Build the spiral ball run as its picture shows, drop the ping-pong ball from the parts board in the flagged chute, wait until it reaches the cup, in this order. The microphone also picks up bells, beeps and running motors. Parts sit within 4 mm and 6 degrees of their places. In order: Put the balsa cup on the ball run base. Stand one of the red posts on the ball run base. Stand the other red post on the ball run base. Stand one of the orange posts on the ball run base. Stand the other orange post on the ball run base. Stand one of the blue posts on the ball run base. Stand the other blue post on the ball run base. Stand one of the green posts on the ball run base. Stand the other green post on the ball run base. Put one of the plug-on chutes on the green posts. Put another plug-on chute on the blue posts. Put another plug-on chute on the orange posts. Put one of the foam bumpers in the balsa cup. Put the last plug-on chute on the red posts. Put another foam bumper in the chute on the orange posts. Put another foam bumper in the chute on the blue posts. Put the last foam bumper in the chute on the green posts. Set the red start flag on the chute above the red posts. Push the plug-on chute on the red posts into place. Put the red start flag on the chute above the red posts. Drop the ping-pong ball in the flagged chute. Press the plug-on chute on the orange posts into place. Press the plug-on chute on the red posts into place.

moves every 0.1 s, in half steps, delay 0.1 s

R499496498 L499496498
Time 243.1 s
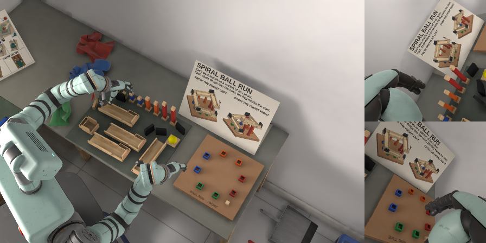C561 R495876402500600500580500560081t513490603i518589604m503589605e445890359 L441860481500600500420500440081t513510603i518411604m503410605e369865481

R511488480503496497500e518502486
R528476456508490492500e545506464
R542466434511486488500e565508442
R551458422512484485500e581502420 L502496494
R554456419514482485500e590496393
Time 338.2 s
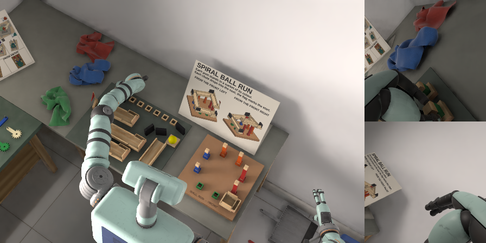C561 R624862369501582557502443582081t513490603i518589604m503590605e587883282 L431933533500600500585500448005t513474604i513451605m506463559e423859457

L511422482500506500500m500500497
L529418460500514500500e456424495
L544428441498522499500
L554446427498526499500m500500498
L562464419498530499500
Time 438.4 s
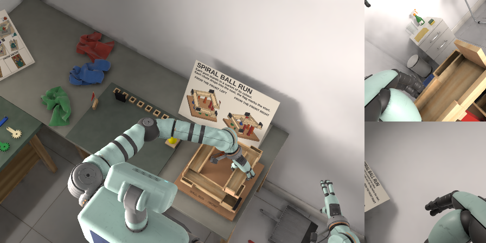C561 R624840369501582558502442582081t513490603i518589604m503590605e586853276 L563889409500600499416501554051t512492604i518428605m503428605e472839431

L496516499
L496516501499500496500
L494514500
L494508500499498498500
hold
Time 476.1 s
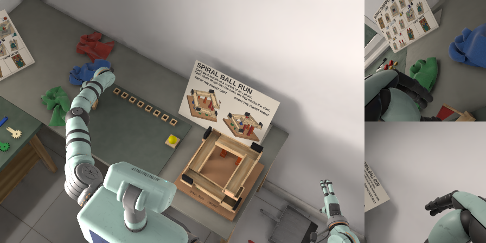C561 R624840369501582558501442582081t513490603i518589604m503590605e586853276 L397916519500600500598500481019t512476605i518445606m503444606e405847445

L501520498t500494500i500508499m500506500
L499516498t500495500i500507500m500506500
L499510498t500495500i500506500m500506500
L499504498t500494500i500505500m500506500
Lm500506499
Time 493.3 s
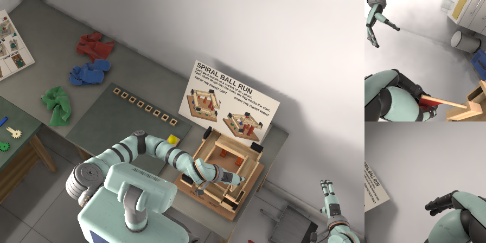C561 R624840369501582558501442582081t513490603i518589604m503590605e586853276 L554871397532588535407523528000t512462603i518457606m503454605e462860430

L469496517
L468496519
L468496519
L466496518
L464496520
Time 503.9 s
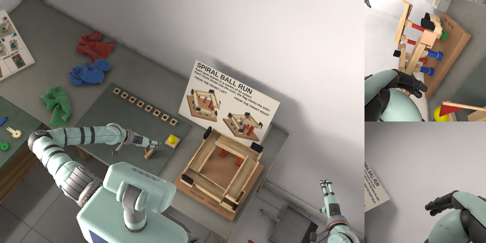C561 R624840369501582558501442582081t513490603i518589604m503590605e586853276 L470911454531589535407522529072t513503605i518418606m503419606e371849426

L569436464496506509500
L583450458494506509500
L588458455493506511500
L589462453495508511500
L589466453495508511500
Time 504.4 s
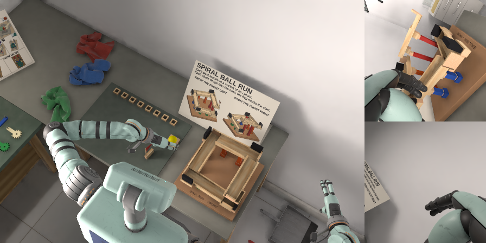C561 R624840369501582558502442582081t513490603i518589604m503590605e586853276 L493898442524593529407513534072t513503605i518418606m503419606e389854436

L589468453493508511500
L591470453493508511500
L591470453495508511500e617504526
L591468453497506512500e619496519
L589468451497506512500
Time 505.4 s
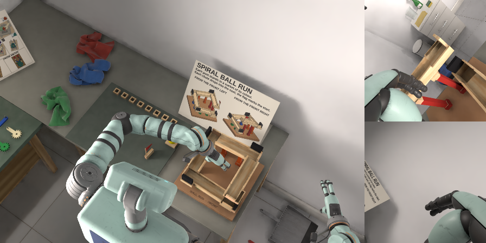C561 R624840369501582558502442582081t513490603i518589604m503590605e586853276 L543883416503598519412494547072t513503605i518418606m503419606e453847441

L588480455497506510500
L586486456498506508500
L567502464498506508500
L541524478
L517528490
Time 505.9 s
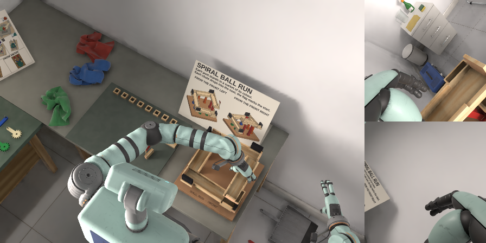C561 R625840369501582558502442582081t513490603i518589604m503590605e586853276 L564884405494598517416486552072t513503605i518418606m503419606e476841427

L502514499501500498500
hold
hold
hold
L497508503t500496500i500504500m500504500
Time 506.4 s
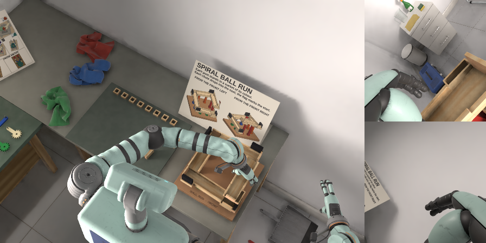C561 R624840369501582558501442582081t513490603i518589604m503590605e586853276 L564886404495598517416486552072t513503605i518418606m503419606e477842426

L495518505
L495522505i500504500m500504500
L495522505t500497500i500504500m500505500
L495518503t500497500i500504500
L496512501i500504500m500505500
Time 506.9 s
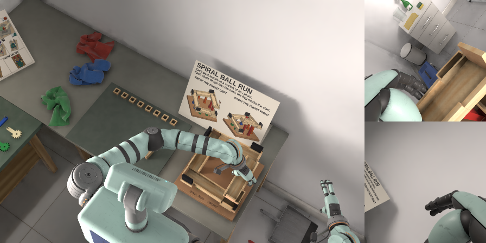C561 R624840369501582558501442582081t513490603i518589604m503590605e586853276 L564892406495598517416486552060t513498605i518425606m503425606e476846425

Lt500497500i500504500m500505500
Lt500497500i500504500m500505500
Li500504500m500505500
Lt500502500i500504500m500500499
Lt500501500i500499500m500501500
Lt500495500i500502500m500502499
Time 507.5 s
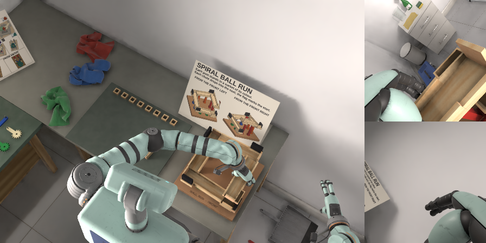C561 R624840369501582558502442582081t513490603i518589604m503590605e586853276 L564893406495598517416486552055t513497605i518430606m503430605e476847425

Lt500488500i500504500m500504500
Lt500485499i500508499m500505499
Li500508499m500506499
Li500509499m501507499
L498496499498500499500
L498494501495500497500
L495490503491500494500t501486499m500506499
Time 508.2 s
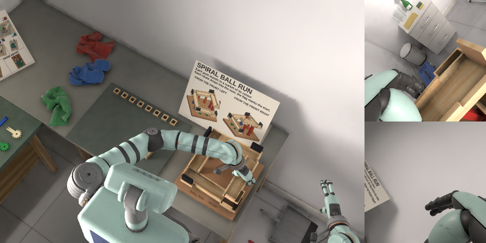C561 R624840369501582558502442582081t513490603i518589604m503590605e586853276 L564893406496599515415488552052t513495605i518431605m504431605e475847425

L495490505489500495500
L495492505490502497500
L494492507491500496500
L496492509493500496500
L494494509495500497500
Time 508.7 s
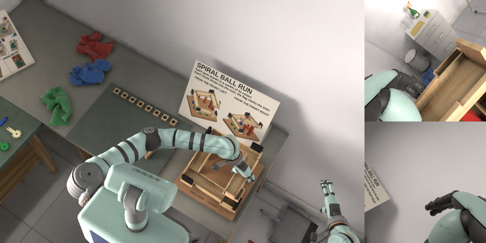C561 R624840369501582558502442582081t513490603i518589604m503590605e586853276 L564891408500600507415496553051t513495605i518431605m503431605e473849427

L494496509497500497500
hold
L498496501498500499500
hold
hold
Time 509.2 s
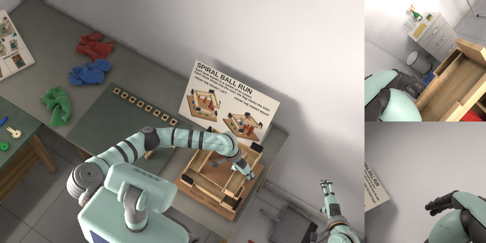C561 R624840369501582558502442582081t513490603i518589604m503590605e586853276 L563891409501600504415498553051t513495605i518431605m503431605e472850427

L498498499498500501500
L500500500495500503500
L500504500
L498506501
L496506501499500498500
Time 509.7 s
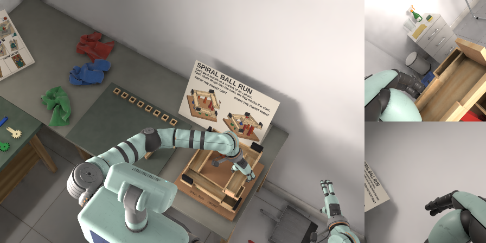C561 R624840369501582558502442582081t513490603i518589604m503590605e586853276 L564893409499600502415498553051t513495605i518431605m503431605e473850426

L494506500497500497500
L494502500497500497500
hold
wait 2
Lt500493500i500504500m500503500
Lt500500501i500501500m500501500
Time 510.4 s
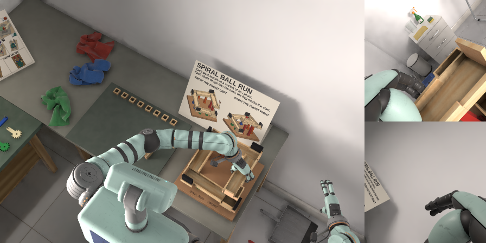C561 R624840369501582558502442582081t513490603i518589604m503590605e586853276 L563894409501600500415501553052t513495604i518431605m503431605e472852427

L496494499t500501500i500499500m500499500
Lt500501500i500498500m500498500
L498494499t500501500i500497500m500497500
L496488499t500502500i500497500m500497500
L487464503t500506500i500491500m500492500
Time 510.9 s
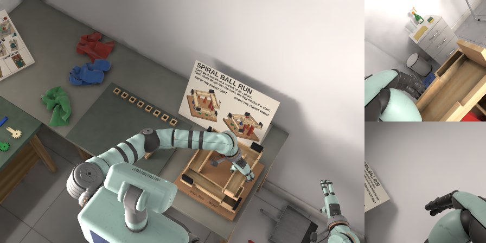C561 R624840369501582558502442582081t513490603i518589604m503590605e586853276 L563893410501600500415501553058t513498605i518428605m503428605e471851427

L473444509t500504500
L442456524500502500500t500502500m500494500
L414478535500504500500
L401496540
L400506542499504502500
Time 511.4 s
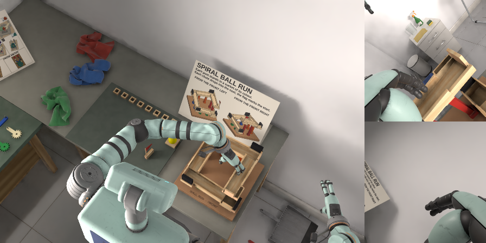C561 R624840369501582558501442582081t513490603i518589604m503590605e586853276 L547885417502600501416501554069t513501605i518420605m503420605e455850438

L403512541
L403514541498504501500
L403516541498506501500
L401518540
L401520540499504504500
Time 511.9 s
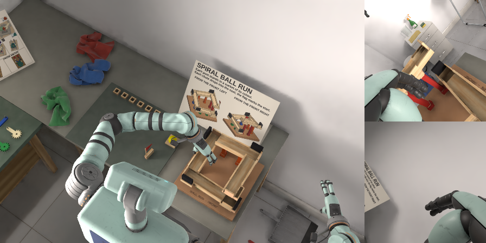C561 R624840369501582558502442582081t513490603i518589604m503590605e586853276 L520889429502600500418501557069t513501605i518420605m503420605e430854444

L403520541
L403518541499504502500
L403518541
L403522541499504502500
L403526541499506502500e429504479
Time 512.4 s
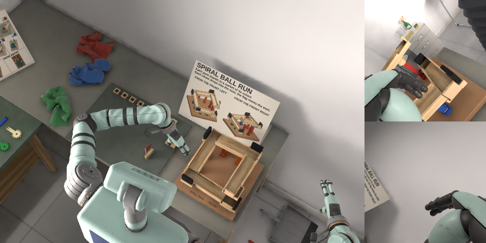C561 R624840369501582558501442582081t513490603i518589604m503590605e586853276 L494895441501600500420501560069t513501605i518420605m503420605e406854443

L404528541
L407534540499504502500
L412542535
L424550532500502500500
L447556521
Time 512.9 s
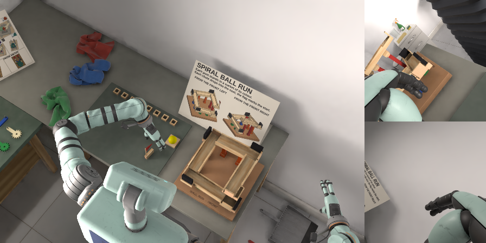C561 R624840369501582558501442582081t513490603i518589604m503590605e586853276 L469908452501600500422501563069t513501605i518420605m503420605e389855436

L470554511499502502500
L486534505
hold
L499498498502500501500
hold
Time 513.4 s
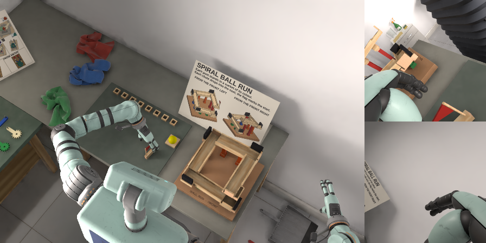C561 R624840369501582558501442582081t513490603i518589604m503590605e586853276 L466914453500600499423500564069t513501605i518420605m503420605e389859434

L498498499t500498500i500503500m500502500
L498508499t500496500i500505500m500505500
L501516498502500501500
L501520498t500496500i500505500m500505500
L501522498t500496500i500505500m500505500
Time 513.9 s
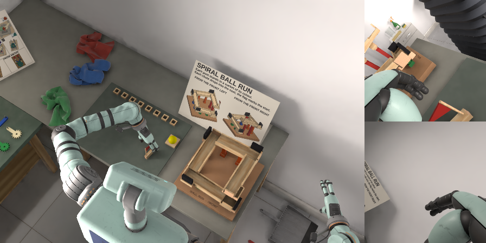C561 R624840369501582558501442582081t513490603i518589604m503590605e586853276 L467918453500600500423499564060t513497605i518425605m503425605e390860433

L498518499i500505500m500505500
L498510499t499496500i500505500m500505500
L498504499t499496500i500505500m500505500
Li500505500m500505500
Lt500496500i500505500m500505500
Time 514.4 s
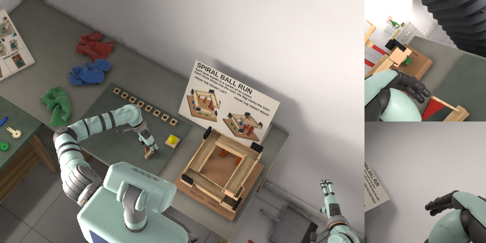C561 R624840369501582558501442582081t513490603i518589604m503590605e586853276 L467921453500600500423499564047t512492605i518433605m504432606e390862433

Lt500496500i500505500m500505500
Lt500496500i500505500m500506500
Lt500496500i500505500m500505500
Lt500496500i500505500m500506500
Lt500495500i500505500m500506500
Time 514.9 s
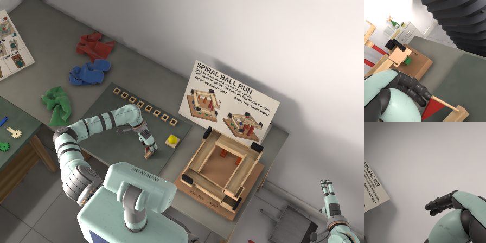C561 R624840369501582558501442582081t513490603i518589604m503590605e586853276 L467921453500600501423499564034t513487605i518440605m504440606e390862433

Lt500495500i500505500m500506500
Lt500495500i500505500m500506500
Lt500495500i500505500m500506500
Lt500494500i500505500m500506500
Lt500494500i500505500m500506500
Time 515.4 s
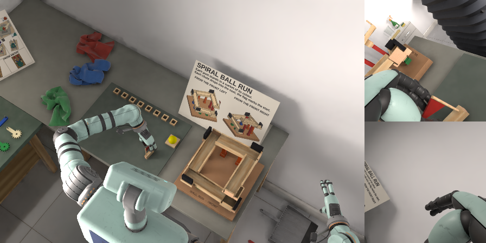C561 R624840369501582558501442582081t513490603i518589604m503590605e586853276 L467921453500600501423499564019t513480605i518447605m504449606e390862433

Lt500494500i500506500m500506500
Lt500494500i500506500m500506500
Lt500494500i500506500m500506500
Lt500494500i500506500
Lt500494499m500502499
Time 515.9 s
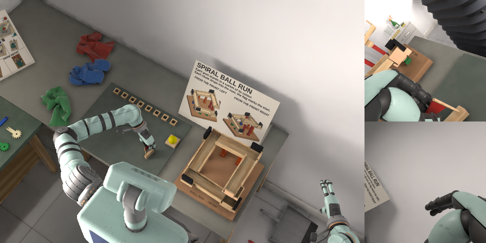C561 R624840369501582558501442582081t513490603i518589604m503590605e586853276 L467921453500600501423499564003t513472605i518455606m504458606e390862433

Lt500494499
Lt500496499i499503499m500502499
Lt501493498i499506498m500504499
Lt501489496i499508496m500506497
hold
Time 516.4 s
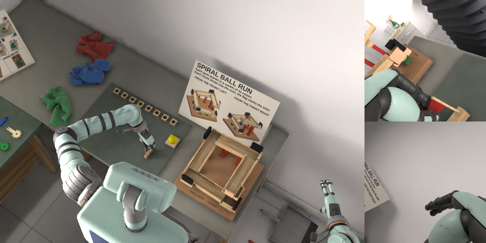C561 R624840369501582558501442582081t513490603i518589604m503590605e586853276 L467921453500600501423499564000t513469605i518458606m503459606e390862433

Lt501488496i499508497m501506498
Lm501505498
hold
L499490498
L499460498
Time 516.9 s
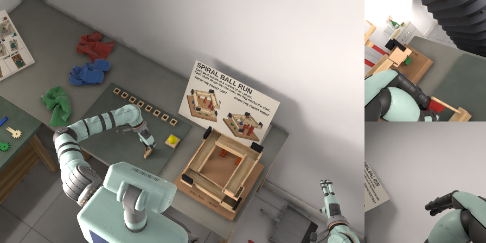C561 R624840369501582558501442582081t513490603i518589604m503590605e586853276 L467920453500600501423499564000t513470605i517458605m504459606e390862433

L501426498
L503406497
L506394493
L511392488
L520392487498498499500
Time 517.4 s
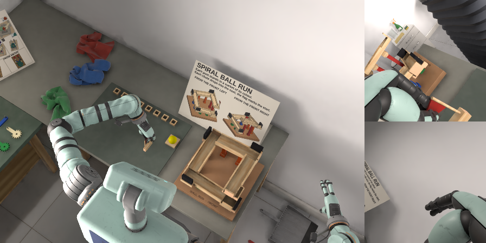C561 R624840369501582558501442582081t513490603i518589604m503590605e586853276 L468895452500600501423499563000t513470605i517458605m504459606e387848437

L527394482
L535398476
L545408468498498499500
L558418461
L570432454500498500500
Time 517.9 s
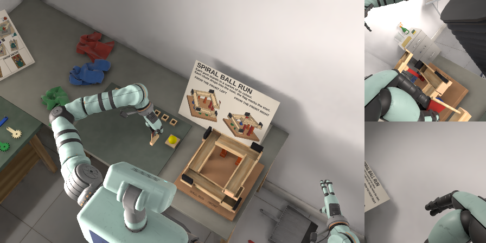C561 R624840369501582558501442582081t513490603i518589604m503590605e586853276 L480869444499600501422499562000t513470605i517458605m504459606e394836444

L578448448501496498500
L583468443499496498500
L588482440
L590490441499498498500
L590492441501496498500
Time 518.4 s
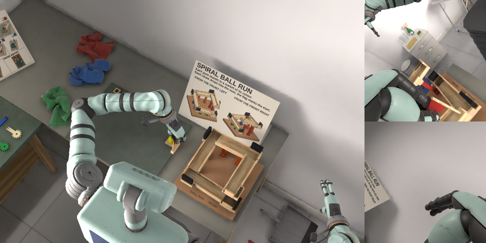C561 R624840369501582558502442582081t513490603i518589604m503590605e586853276 L504861429499600500420499560000t513470605i517458605m504459606e417834450

L590494441501496498500
L590496441499496498500
L590496441499496496500
L588496440501496496500
L587496442501496498500
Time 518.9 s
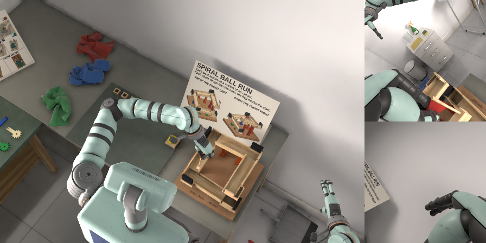C561 R624840369501582558502442582081t513490603i518589604m503590605e586853276 L530860412499600500418499557000t513470605i517458605m504459606e444832447

L589498443501496498500
L590502441501496496500e594506458
L588506440499496496500
L583514445499496496500t500487496i500506498
L572522453501496496500
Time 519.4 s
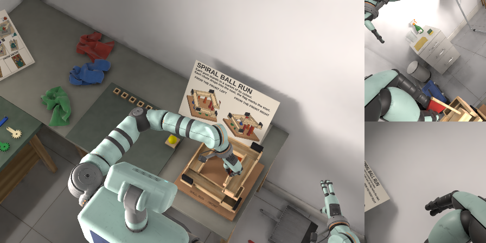C561 R624840369501582558502442582081t513490603i518589604m503590605e586853276 L555862395499600500416499554000t513470605i517458605m504459606e469832435

L547536469
L521542485
L505528497
hold
hold
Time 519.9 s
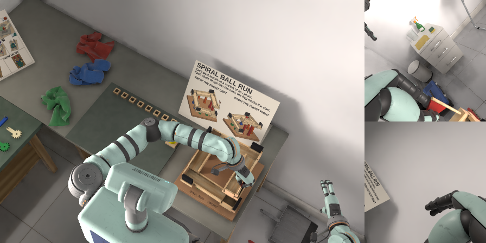C561 R624840369501582558501442582081t513490603i518589604m503590605e586853276 L562870391500600500416500554000t513470605i518458605m504459606e475836430

hold
hold
L496498501496506493500
L495500503493512486500
L495502503496508491500
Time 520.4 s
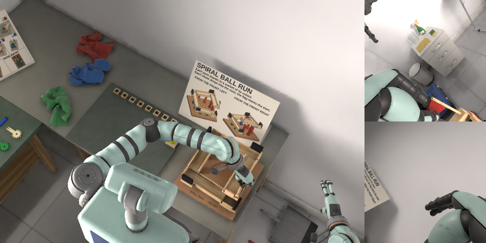C561 R624840369501582558502442582081t513490603i518589604m503590605e586853276 L562870391505600497418506557000t513470605i518458605m504459606e473839430

L494502498
hold
hold
L498498499
hold
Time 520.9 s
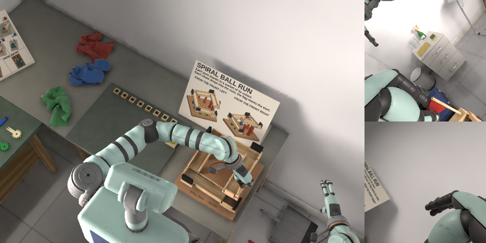C561 R624840369501582558502442582081t513490603i518589604m503590605e586853276 L562871391506600497419507558000t513470605i518458605m504459606e473840431

hold
L496498501501502498500
L496500501
L496506501
L496510499
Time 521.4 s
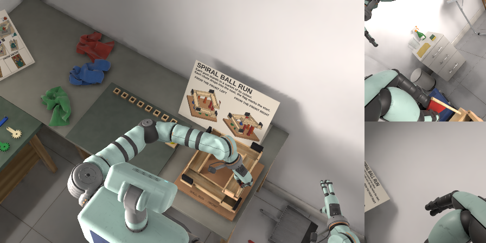C561 R624840369501582558501442582081t513490603i518589604m503590605e586853276 L561872392507600497419507559000t513470605i518458605m504459606e472841431

hold
hold
L496498499
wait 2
L498502499
L498506499499498502500
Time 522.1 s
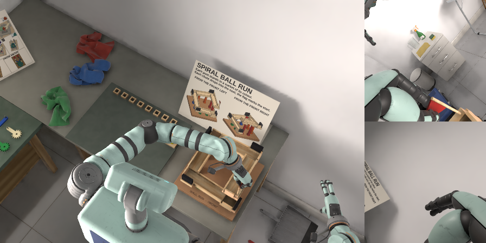C561 R624840369501582558502442582081t513490603i518589604m503590605e586853276 L561873391507600497419507559000t513470605i518458605m504459606e472842430

L496508499
L494506500
hold
hold
hold
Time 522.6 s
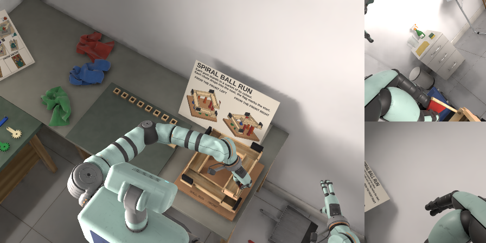C561 R624840369501582558501442582081t513490603i518589604m503590605e586853276 L561875392506600497419507558000t513470605i518458605m504459606e472843430

hold
Lt500493498i499502499m500503498
Lt501500500i500499500m500501500
L496494499t500501500m500499500
Lt500501500i500498501m500498500
L498492499t500501500i500496501m500497500
L498490499t500502499i500494501m500497500
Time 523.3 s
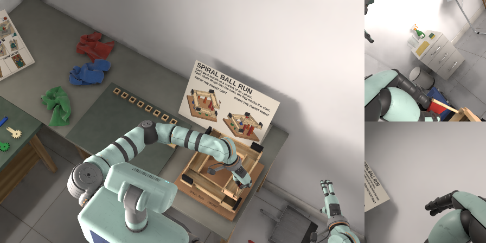C561 R624840369501582558502442582081t513490603i518589604m503590605e586853276 L561875392506600497419507558002t513472605i518458605m504458606e472842431

L496476499t500507499i500486500m500489500
L496462499t500511499i500483500m500485500
L496454499t500508500i500487499m500488499
L496452499t500503500i500493499
L496470499t500498500
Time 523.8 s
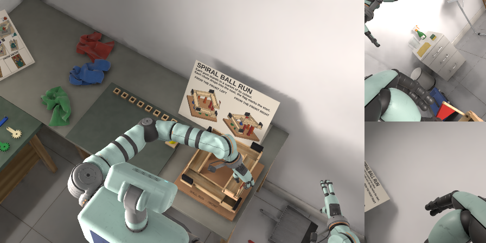C561 R624840369501582558502442582081t513490603i518589604m503590605e586853276 L561867392506600497419507558026t513481604i518443605m503443605e473837431

hold
L498496499
hold
L493498502t500503500i500497500m500497500
L476508523500490500500t500509500i500492500m500491500
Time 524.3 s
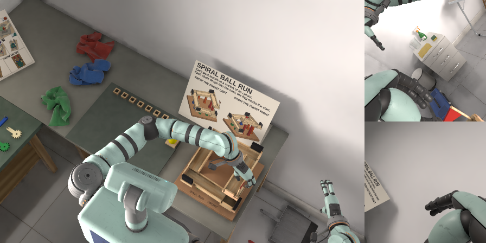C561 R624840369501582558502442582081t513490603i518589604m503590605e586853276 L561864392506600497419507558025t513479604i518442605m503442605e472836432

L457520545500480500500t500514500i500487500m500486500
L443526561502476501500t500514500i500486500m500486500
L434530570501472502500t500510500
L434532570499470504500
L436530570499470504500
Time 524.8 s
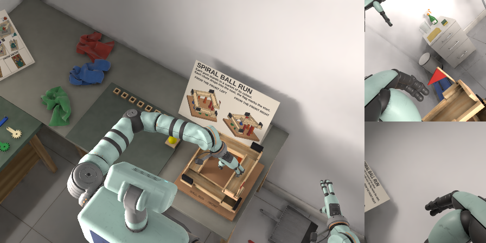C561 R624840369501582558501442582081t513490603i518589604m503590605e586853276 L546872409506600499407506537057t513495605i518426605m503426605e454840442

L437530568501472502500
L434532570501472502500
L434532570499470502500
L434532570499470502500
L434530570499470504500
